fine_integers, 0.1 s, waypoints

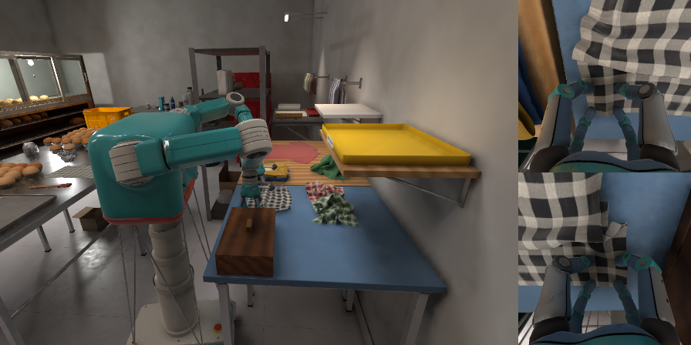R 348 25 13, -1 -1 -100, -82 -57 1, 42, tips 0 -28 123, 27 0 123, 0 28 123, -28 0 123. L 385 248 13, -1 0 -100, 62 -78 -1, 42, tips 0 28 123, 27 0 123, 0 -27 123, -28 0 123. Base. Camera 327 -928 567, 6 92 -38, 100 -7 -2
34787,2500,1294,27784,-14497,-27,4191,0,-2758,12292,2741,0,12279,0,2774,12292,-2775,0,12281,38542,24837,1313,-29585,-10335,130,4203,0,2808,12307,2731,0,12292,0,-2734,12288,-2766,0,12294,0,0,0

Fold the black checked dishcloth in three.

34801,2437,878,27816,-14511,22,4368,0,-2755,12297,2743,0,12321,0,2816,12338,-2857,0,12338,38522,24831,955,-29715,-10227,117,4316,0,2844,12286,2740,0,12315,0,-2838,12307,-2755,0,12300,3,5,-10
